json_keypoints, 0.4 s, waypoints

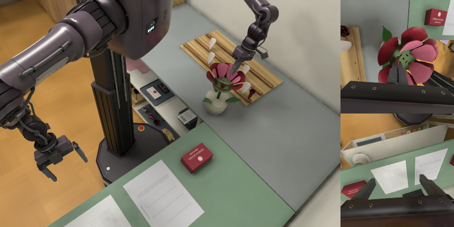R 70 -450 959, 42 0 -91, 42 89 19, 110. L 376 319 997, -12 -34 -93, -39 -85 36, 2. Base. Camera 510 -612 1822, -25 54 -81, 85 52 8
{"right": {"points": [19.8, -449.7, 1067.6, 42.7, -507.6, 946.2, 97.6, -392.4, 971.2]}, "left": {"points": [390.8, 359.2, 1109.3, 371.8, 309.5, 1001.2, 380.2, 327.8, 993.4]}, "base": [0.0, 0.0, 0.000]}

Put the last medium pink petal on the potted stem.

{"right": {"points": [19.7, -449.4, 1067.9, 42.7, -507.4, 946.5, 97.5, -392.2, 971.4]}, "left": {"points": [390.8, 359.2, 1109.7, 366.0, 296.8, 1006.9, 386.0, 340.7, 988.4]}}
